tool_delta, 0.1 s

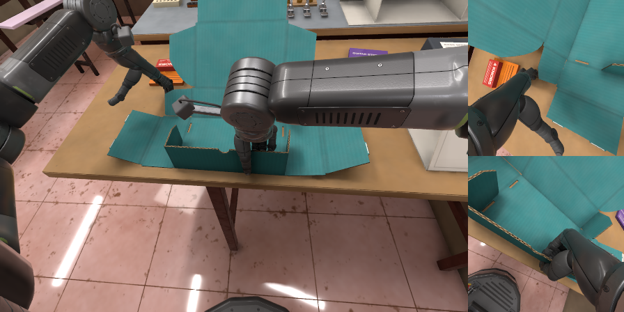R -4 405 270, -4 95 -31, 12 31 94, 0, tips 14 32 122, 20 46 124, 3 47 124, -12 46 121, -27 49 110. L -267 381 464, -27 88 -39, -62 -47 -62, 96, tips 15 36 106, 21 -130 107, 4 -130 108, -12 -131 104, -31 -125 83. Base. Head 21 41. Camera 1202, -7 80 59, 100 8 0

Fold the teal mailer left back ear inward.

R499499503504499501500t503522492i498477486m503491494r501496498l500500500 L526523501502503508500t500500500i500500501r500501500l500500500 B500500500 E499500
